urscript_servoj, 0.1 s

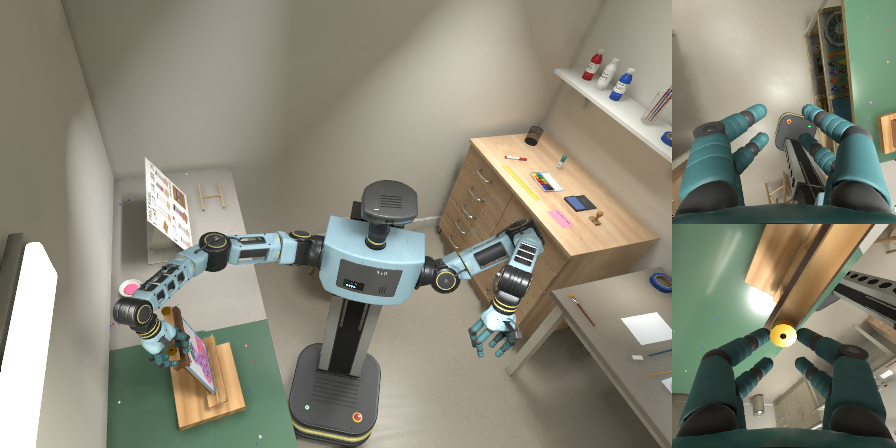R joints -62 116 70 53 113 -111 -160, 465 -498 420, -9 30 -95, -87 44 22, 25, tips 19 -21 131, 19 21 131, -19 20 131, -19 -20 130. L joints 32 131 3 119 -46 87 -50, 340 336 552, 31 0 -95, 26 -96 9, 36, tips 19 26 131, 19 -26 131, -19 -26 131, -19 26 131. Torso joints 795. Base. Camera 1033 -101 1589, -71 -2 -70, -15 98 12
servoj([-1.0738, 2.0225, 1.2271, 0.9208, 1.9692, -1.9317, -2.7871]) # right
rq_move(197) # right
set_thumb([0.019, -0.021, 0.131]) # right
set_index([0.019, 0.021, 0.131]) # right
set_middle([-0.019, 0.020, 0.131]) # right
set_ring([-0.019, -0.020, 0.130]) # right
servoj([0.5647, 2.2823, 0.0596, 2.0852, -0.7990, 1.5106, -0.8783]) # left
rq_move(174) # left
set_thumb([0.019, 0.026, 0.131]) # left
set_index([0.019, -0.026, 0.131]) # left
set_middle([-0.019, -0.026, 0.131]) # left
set_ring([-0.019, 0.026, 0.131]) # left
set_torso([0.795])
set_base([0.000, 0.000, 0.0000])

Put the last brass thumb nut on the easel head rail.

servoj([-1.0701, 2.0234, 1.2199, 0.9183, 1.9734, -1.9289, -2.7814]) # right
rq_move(205) # right
set_thumb([0.019, -0.022, 0.131]) # right
set_index([0.019, 0.016, 0.131]) # right
set_middle([-0.019, 0.017, 0.131]) # right
set_ring([-0.019, -0.017, 0.131]) # right
servoj([0.5638, 2.2825, 0.0601, 2.0849, -0.7990, 1.5104, -0.8782]) # left
rq_move(172) # left
set_index([0.019, -0.027, 0.131]) # left
set_middle([-0.019, -0.026, 0.132]) # left
set_base([0.000, 0.000, 0.0001])
